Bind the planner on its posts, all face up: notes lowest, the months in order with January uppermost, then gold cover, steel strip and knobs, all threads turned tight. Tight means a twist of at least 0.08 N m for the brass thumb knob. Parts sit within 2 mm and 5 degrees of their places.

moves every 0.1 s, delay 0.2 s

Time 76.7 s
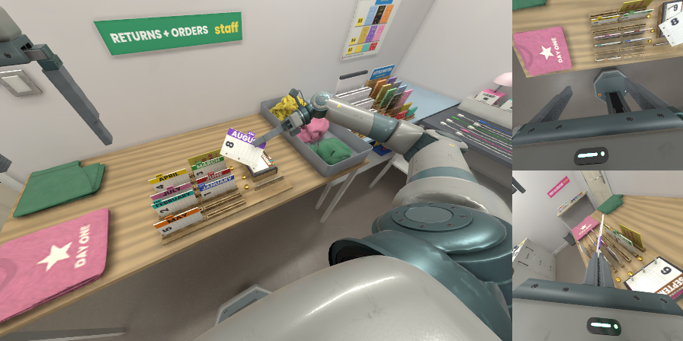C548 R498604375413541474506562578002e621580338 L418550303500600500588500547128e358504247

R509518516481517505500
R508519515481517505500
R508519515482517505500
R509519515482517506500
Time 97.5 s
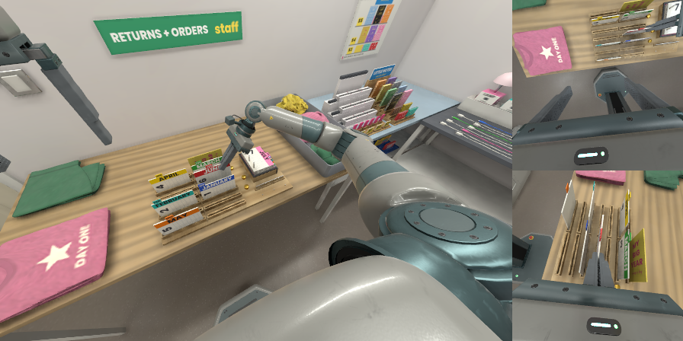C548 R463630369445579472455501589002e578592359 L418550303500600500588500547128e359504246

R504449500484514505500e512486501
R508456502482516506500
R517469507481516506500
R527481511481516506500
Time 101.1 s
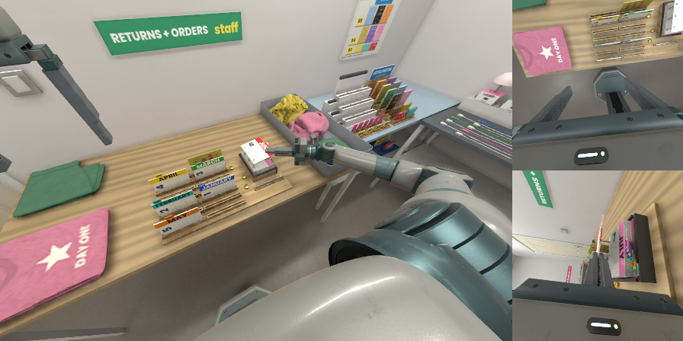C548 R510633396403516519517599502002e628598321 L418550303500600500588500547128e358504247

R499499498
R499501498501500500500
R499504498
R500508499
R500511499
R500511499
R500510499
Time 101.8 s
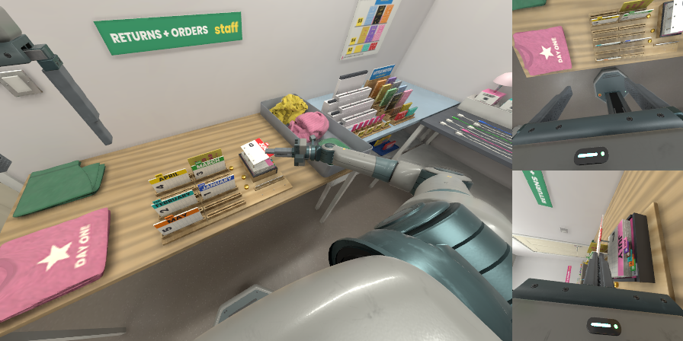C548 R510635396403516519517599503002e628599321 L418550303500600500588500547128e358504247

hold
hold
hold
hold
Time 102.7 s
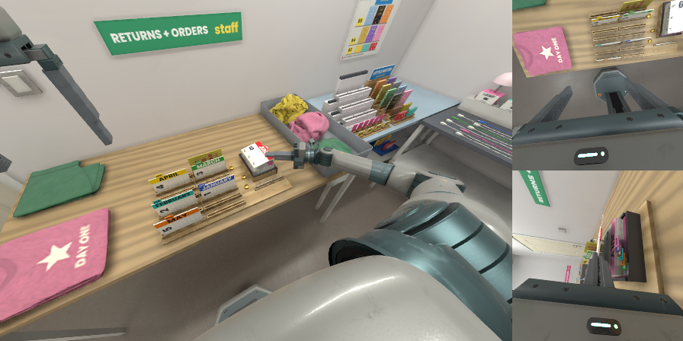C548 R510640396403516519516599503011e626603320 L418550303500600500588500547128e358504247

R500499497
R504498492
R509497485
R516496475
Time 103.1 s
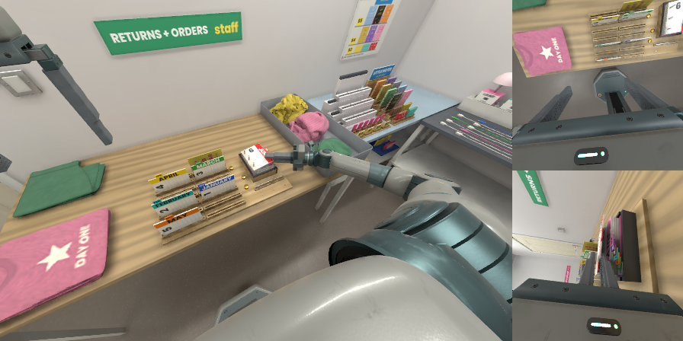C548 R510642396403516519516599503012e625604320 L418550303500600500588500547128e358504247

R521494467501499500503e523483481
R520490466503497499500e523479484
R514486469507494498503e518479490
R505481477511490497500e509481501
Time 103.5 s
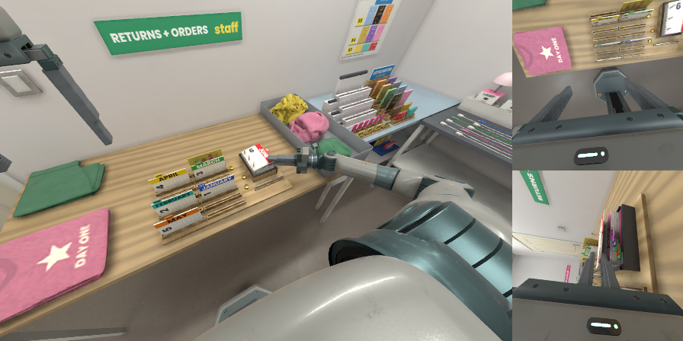C548 R514642390403516519517599503015e630601316 L418550303500600500588500547128e358504247

R497477484515486496505
R493473489518484495500
R490473489519483494500
R484475484519483494500
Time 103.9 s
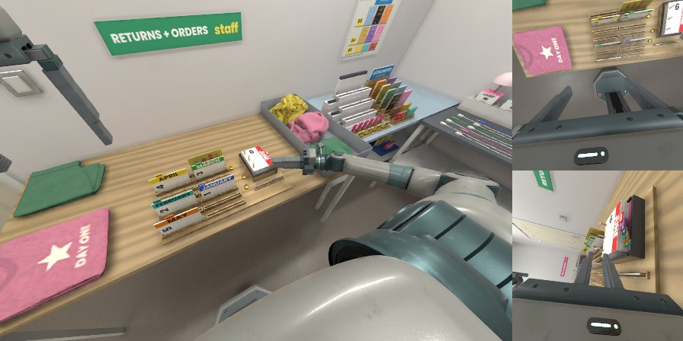C548 R517637382402517512519597514023e635595314 L418550303500600500588500547128e358504247

R474478477519483494500
R461483468519482494500
R450487461519483494503
R443491456519483494500
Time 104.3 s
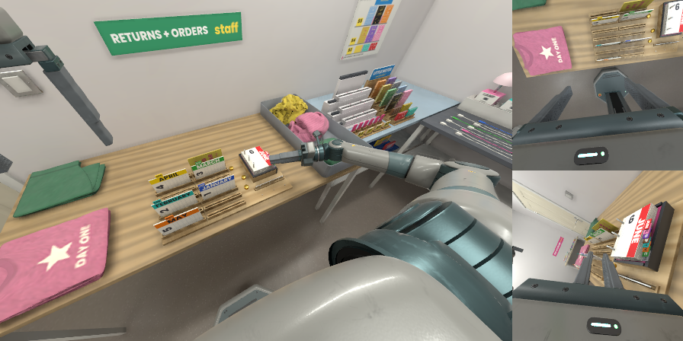C548 R513629378403522498520590538023e634590319 L418550303500600500588500547128e358504247

R440492454519483495500
R440492453519483495500
R440492453519483494500
R441492453520483494500
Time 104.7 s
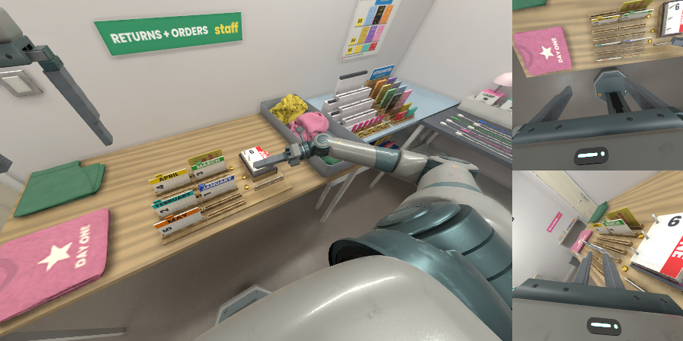C548 R496626365406530485516579559026e628592326 L418550303500600500588500547128e358504247

R441492453520483494500
R443494455520483494500
R447495459519483494500
R455498465519483494500
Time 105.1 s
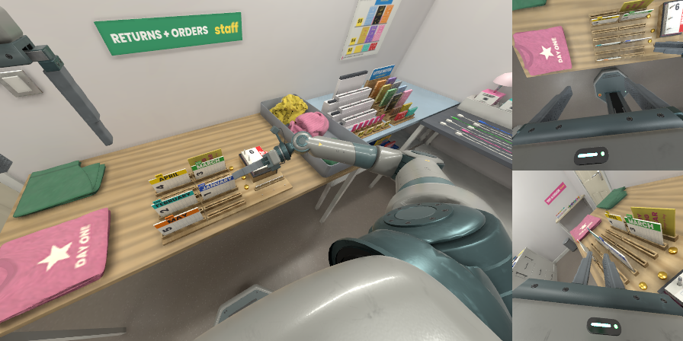C548 R477624350412540475507564577026e615596337 L418550303500600500588500547128e358504247

R464501471519483494500
R470504476519483494500
R474505478520483494500
R475506479519483494500
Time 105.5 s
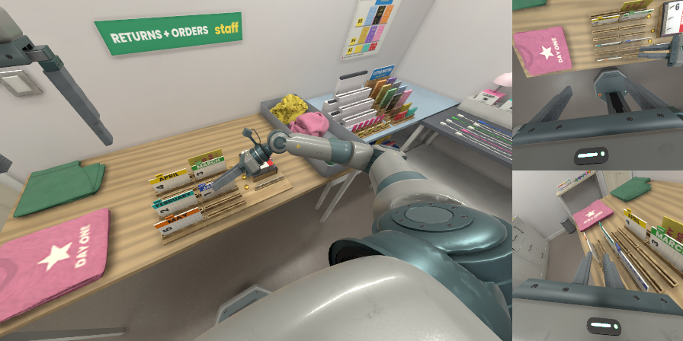C548 R461623338420551469495546589026e599599347 L418550303500600500588500547128e358504247

R475506479519483494500
R475506480519483494500
R476506481520483494500
R476506481520483494500
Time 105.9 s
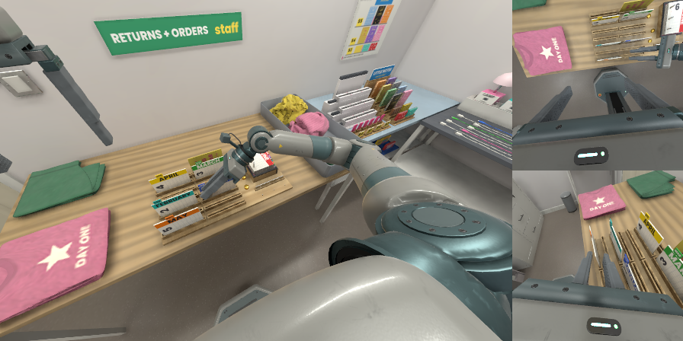C548 R453625332430563467480527594026e583599354 L418550303500600500588500547128e358504247

R476507481519484495500
R477515482515487496500
R479525485511490497500
R484535489507494498500
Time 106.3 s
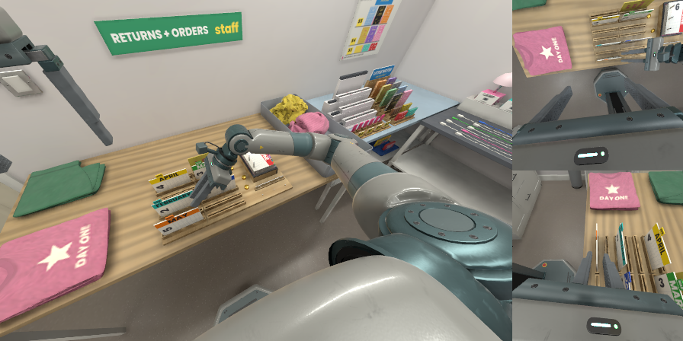C548 R445628326440574469463508592026e567597359 L418550303500600500588500547128e359504247

R490539493
R496533496
R499523498
R501512499
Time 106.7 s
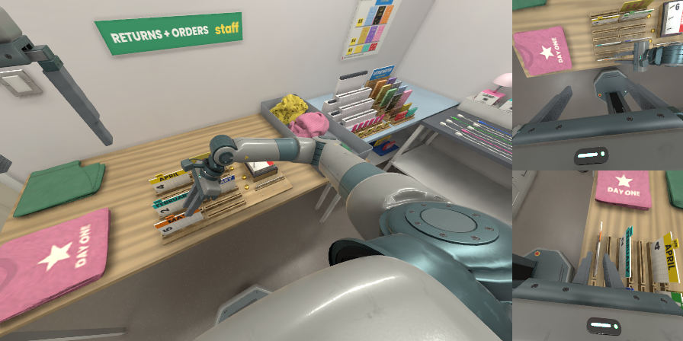C548 R439637322445579472455500589026e557601358 L418550303500600500588500547128e359504247

hold
hold
R500500499500500500474
hold
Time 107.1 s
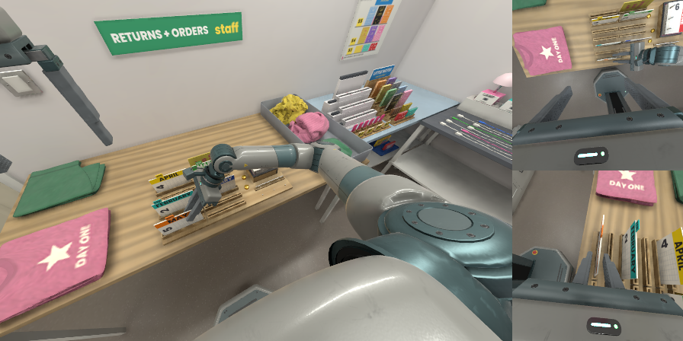C548 R439643322445579472455500589026e557604357 L418550303500600500588500547128e359504247

hold
R501499499
hold
hold
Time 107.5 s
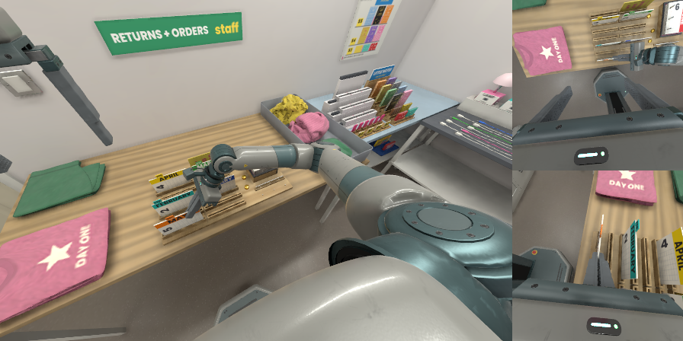C548 R439644322445579472454500589002e557604357 L418550303500600500588500547128e359504247

R501492499e498493504
R501483499
R501465499
R501449499
R501437499498502500500
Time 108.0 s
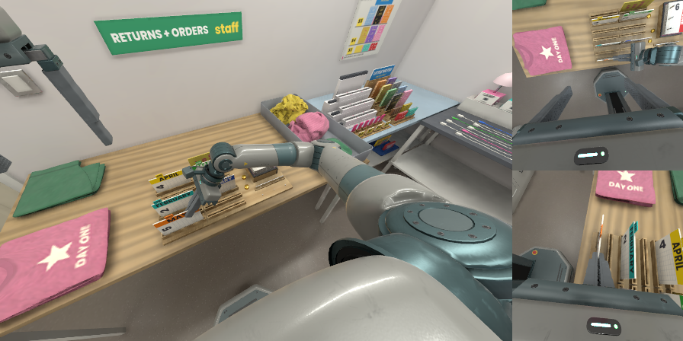C548 R439641322445579472455500589002e557603357 L418550303500600500588500547128e359504246

R501434500496503501500
R502437501492507502500
R504442502488511504500
R507449505484514505500
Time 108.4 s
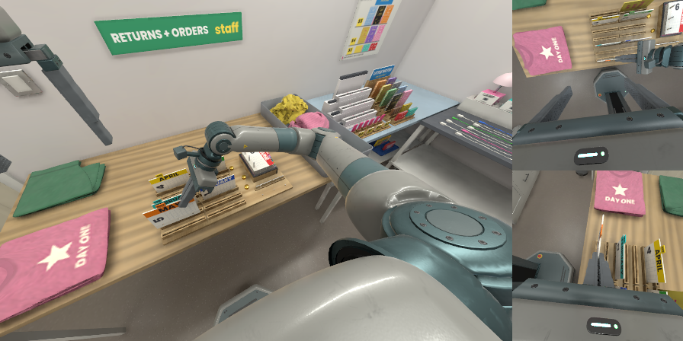C548 R439622322444578471457502590002e555594362 L418550303500600500588500547128e359504247

R512456510482515506500
R522468521482515506500
R533481532483515506500
R543491541484514505500e571504484
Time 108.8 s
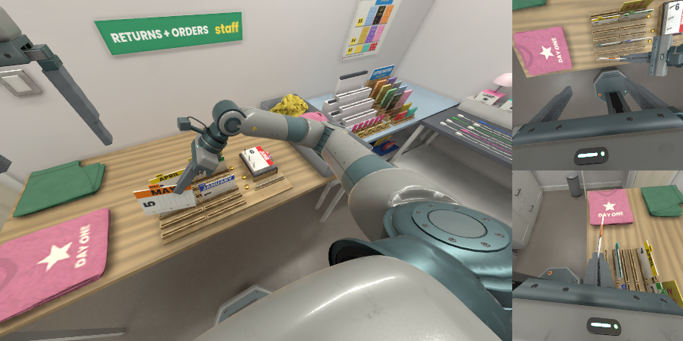C548 R441606324436570468470516594002e559589363 L418550303500600500588500547128e359504247

R549498546484514505500
R552500549484514505500
R552501550484514505500
R551500550485514505500
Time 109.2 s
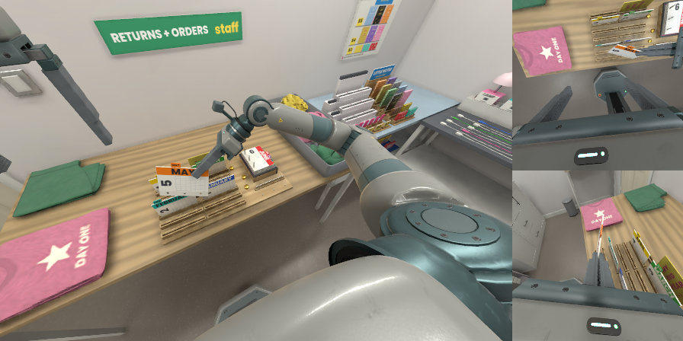C548 R454603337427560467484532593002e580590359 L418550303500600500588500547128e358504246

R551500550485514505500
R551500550485514505500
R551501549484514505500
R549502547484515505500
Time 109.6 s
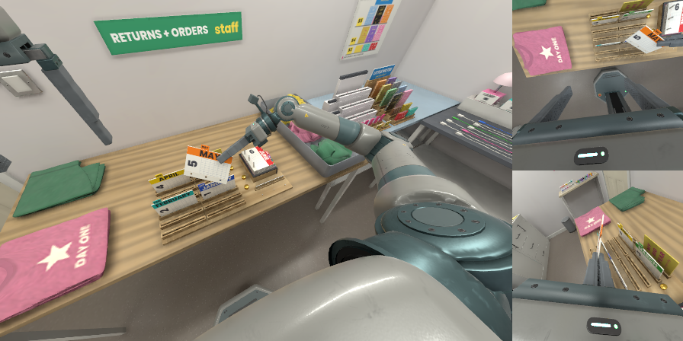C548 R470603354419550469496547588002e601590350 L418550303500600500588500547128e358504247

R545504544484515505500
R537509537483515505500
R528513530483516505500
R522517524482516505500
